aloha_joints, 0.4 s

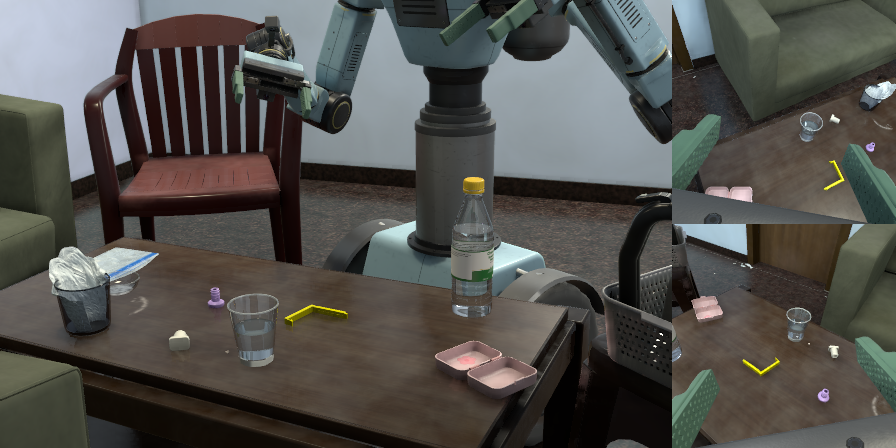R joints 7 15 -17 128 -132 66 -41, 416 -43 715, 52 76 -38, 85 -43 29, 110. L joints -3 44 37 144 -120 85 5, 382 380 849, 86 -13 -50, -22 -97 -11, 98. Torso joints 40. Camera 1239 1137 949, -60 -74 -30, -77 64 -3
[-0.054, 0.770, 0.647, 2.509, -2.102, 1.488, 0.094, 0.89, 0.119, 0.263, -0.295, 2.239, -2.303, 1.153, -0.712, 1.00, 0.040]

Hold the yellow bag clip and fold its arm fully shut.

[0.245, 0.976, 0.117, 2.479, -2.246, 1.617, 0.237, 0.83, 0.119, 0.263, -0.295, 2.239, -2.303, 1.153, -0.713, 1.00, 0.040]
